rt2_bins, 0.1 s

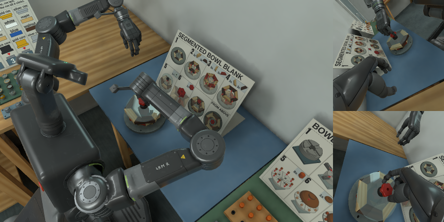R 383 84 120, 0 0 -100, 53 84 0, 11, tips -5 28 124, 34 65 125, 7 44 69, -10 41 63, -21 40 56. L 487 344 164, 0 1 -100, 1 100 1, 48, tips 15 -15 125, 23 -78 126, 6 -79 126, -10 -40 66, -21 -39 60. Base. Camera 59 -530 931, 36 50 -79, 80 -59 -1

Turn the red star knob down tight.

0 128 128 128 128 128 128 255 130 128 128 128 128 128 128 128 128 128 128 128 128 128 128 128 128 128 128 128 128 128 128 128 128 128 128 128 128 128 128 128 128 128 128 128 128 128 128 128
